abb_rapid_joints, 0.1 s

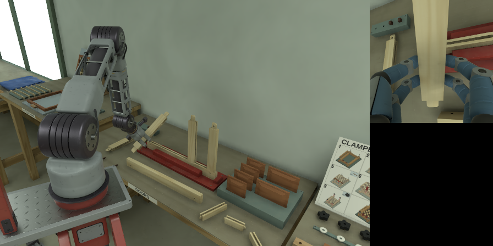R joints 32 58 116 17 -36 114, 661 -365 118, 46 -49 -75, -88 -38 -29, 32, tips 19 -23 146, 18 25 146, -18 25 146, -18 -23 146. Torso joints 587. Base. Camera -582 21 872, 79 -41 -45, -45 -89 1
MoveAbsJ [32.0,58.5,115.9,16.6,-36.3,113.8], vmax, fine, tool0;
g_MoveTo 32.0;
Set_thumb [18.7,-22.8,145.8];
Set_index [18.4,25.2,145.8];
Set_middle [-18.4,25.0,145.7];
Set_ring [-18.4,-23.0,145.9];
Set_torso [586.5];
Set_base [0.0,0.0,0.0];

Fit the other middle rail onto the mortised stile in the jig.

MoveAbsJ [31.7,61.8,120.4,21.6,-57.8,108.8], vmax, fine, tool0;
g_MoveTo 17.4;
Set_thumb [18.7,2.5,134.7];
Set_index [18.4,-12.2,127.5];
Set_middle [-18.4,-12.4,127.6];
Set_ring [-18.4,13.5,128.2];
Set_base [0.1,0.1,0.0];
